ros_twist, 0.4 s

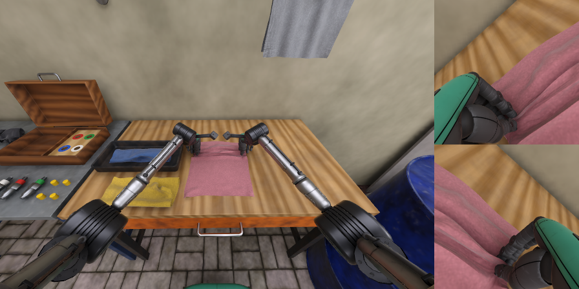R 651 -123 816, 1 0 -100, 100 1 1, 0, tips 16 38 125, 22 51 126, 7 49 126, -13 47 122, -28 49 109. L 649 96 817, 1 0 -100, -100 1 -1, 0, tips 14 -39 125, 20 -53 126, 1 -50 126, -13 -47 122, -28 -49 110. Base. Head 0 34. Camera 138 0 1311, 75 0 -66, 0 -100 0

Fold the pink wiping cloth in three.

right_twist: {linear: {x: -0.007, y: -0.001, z: 0.038}, angular: {x: 0.00, y: -0.04, z: -0.01}}
right_gripper: {position: 0.000}
right_thumb: {thumb_x: 0.000, thumb_y: 0.000, thumb_z: 0.000}
right_index: {index_x: 0.000, index_y: 0.000, index_z: 0.000}
right_middle: {middle_x: 0.000, middle_y: 0.000, middle_z: 0.000}
right_ring: {ring_x: 0.000, ring_y: 0.000, ring_z: 0.000}
right_little: {little_x: 0.000, little_y: 0.000, little_z: 0.000}
left_twist: {linear: {x: -0.004, y: 0.003, z: 0.036}, angular: {x: 0.00, y: -0.03, z: 0.00}}
left_gripper: {position: 0.000}
left_thumb: {thumb_x: 0.000, thumb_y: 0.000, thumb_z: 0.000}
left_index: {index_x: 0.000, index_y: 0.000, index_z: 0.000}
left_middle: {middle_x: 0.000, middle_y: 0.000, middle_z: 0.000}
left_ring: {ring_x: 0.000, ring_y: 0.000, ring_z: 0.000}
left_little: {little_x: 0.000, little_y: 0.000, little_z: 0.000}
cmd_vel: {linear: {x: 0.000, y: 0.000}, angular: {z: 0.000}}
head: {pan: 0.00, tilt: 0.00}
